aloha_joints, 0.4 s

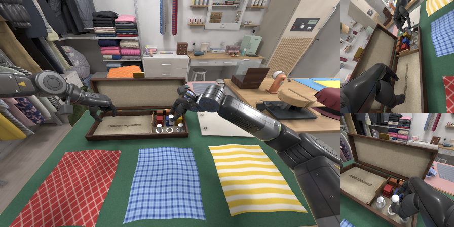R joints 82 36 -63 102 62 -64 66, 575 -35 912, -4 51 -86, 99 11 2, 11, tips 15 29 124, 15 66 125, 7 45 64, -10 42 58, -22 42 52. L joints -30 136 29 96 -39 32 136, 570 260 927, 15 10 -98, -57 82 -1, 26, tips 15 -19 124, 15 -75 125, 6 -43 74, -10 -40 66, -21 -39 59. Torso joints 179. Base. Head -3 30. Camera 170 -3 1270, 77 -4 -64, -5 -100 1
[-0.531, 2.366, 0.501, 1.675, -0.676, 0.566, 2.372, 0.27, 0.015, -0.019, 0.124, 0.015, -0.075, 0.125, 0.006, -0.043, 0.074, -0.010, -0.040, 0.066, -0.021, -0.039, 0.059, 1.440, 0.634, -1.102, 1.789, 1.088, -1.119, 1.156, 0.12, 0.015, 0.029, 0.124, 0.015, 0.066, 0.125, 0.007, 0.045, 0.064, -0.010, 0.042, 0.058, -0.022, 0.042, 0.052, 0.179, 0.000, 0.000, 0.000, -0.051, 0.524]

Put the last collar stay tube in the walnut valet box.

[-0.532, 2.365, 0.501, 1.675, -0.676, 0.566, 2.371, 0.27, 0.015, -0.019, 0.124, 0.015, -0.075, 0.125, 0.006, -0.043, 0.074, -0.010, -0.041, 0.066, -0.021, -0.039, 0.060, 1.365, 0.618, -1.122, 1.781, 1.023, -1.065, 1.183, 0.00, 0.015, 0.034, 0.122, 0.016, 0.061, 0.123, 0.007, 0.045, 0.064, -0.010, 0.041, 0.058, -0.021, 0.042, 0.052, 0.179, 0.000, 0.000, 0.000, -0.050, 0.524]
